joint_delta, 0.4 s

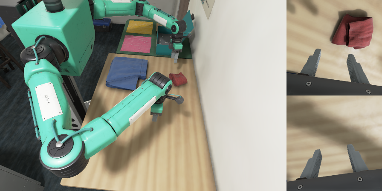R joints 89 57 -91 112 -91 88 -126, 538 -287 169, 0 1 -100, 0 -100 -1, 52. L joints 77 40 -79 91 84 -85 63, 650 192 137, 4 -15 -99, 23 -96 15, 52. Torso joints 637. Base. Camera 504 -701 804, -4 63 -77, 100 9 3

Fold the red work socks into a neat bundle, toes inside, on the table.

L521567494547519462431500 B500500500
